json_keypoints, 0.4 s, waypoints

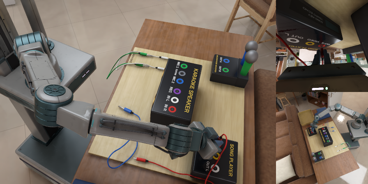R 807 33 97, 46 61 -64, -80 59 -1, 11. Base. Camera 769 -446 845, -31 55 -77, 87 49 0
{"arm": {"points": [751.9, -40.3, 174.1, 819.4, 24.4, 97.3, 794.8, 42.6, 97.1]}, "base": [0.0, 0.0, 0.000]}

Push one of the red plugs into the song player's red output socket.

{"arm": {"points": [752.3, -39.9, 162.1, 815.2, 27.5, 84.6, 798.9, 39.5, 84.5]}}
